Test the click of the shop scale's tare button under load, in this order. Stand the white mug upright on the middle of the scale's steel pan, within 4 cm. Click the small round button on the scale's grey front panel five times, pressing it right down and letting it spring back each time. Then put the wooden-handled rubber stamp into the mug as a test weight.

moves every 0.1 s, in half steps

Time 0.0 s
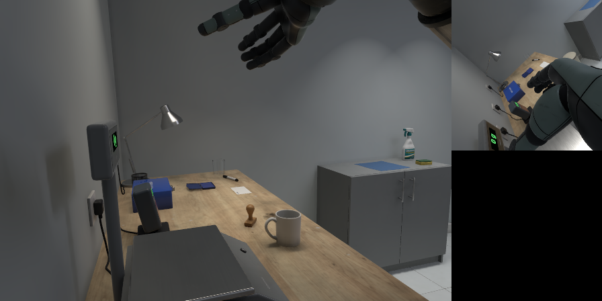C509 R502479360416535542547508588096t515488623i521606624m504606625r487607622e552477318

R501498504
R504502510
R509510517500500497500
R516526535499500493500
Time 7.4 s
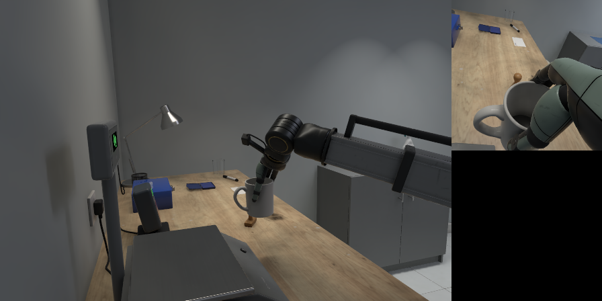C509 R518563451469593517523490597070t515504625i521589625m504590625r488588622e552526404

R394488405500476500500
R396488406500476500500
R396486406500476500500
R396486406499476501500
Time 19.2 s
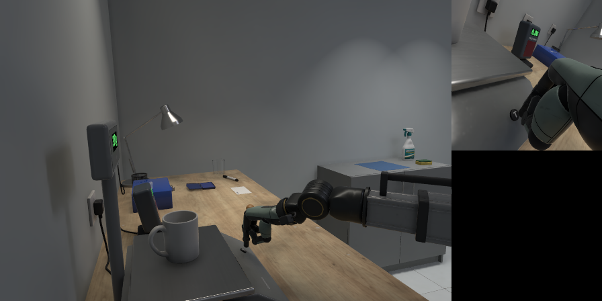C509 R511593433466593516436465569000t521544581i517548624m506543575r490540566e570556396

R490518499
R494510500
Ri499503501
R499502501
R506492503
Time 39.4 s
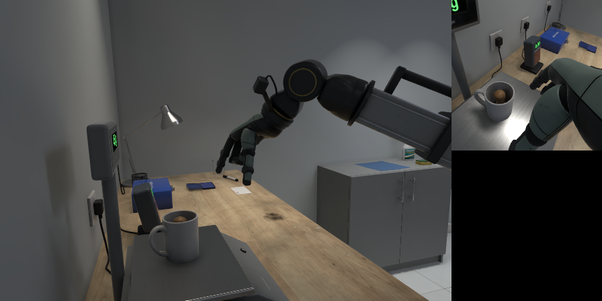C509 R502537398464591481454500589071t515488623i515605623m507543574r490540566e557503378

hold
hold
hold
hold
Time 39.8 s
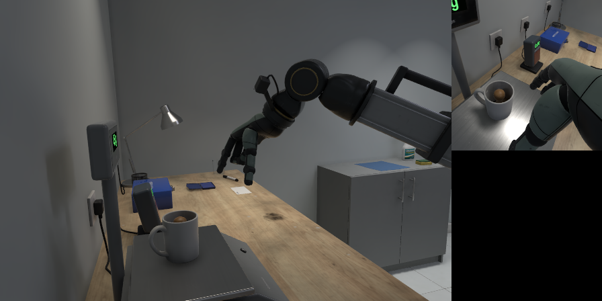C509 R502537398464591481454500589072t515488623i515605623m507543574r490540566e558503378

R503498503
hold
hold
hold
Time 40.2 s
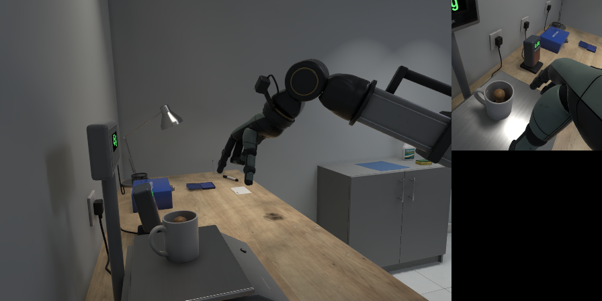C509 R502537398464591481454500589072t515488623i515605623m507543574r490540566e558503378

hold
hold
hold
hold
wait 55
done
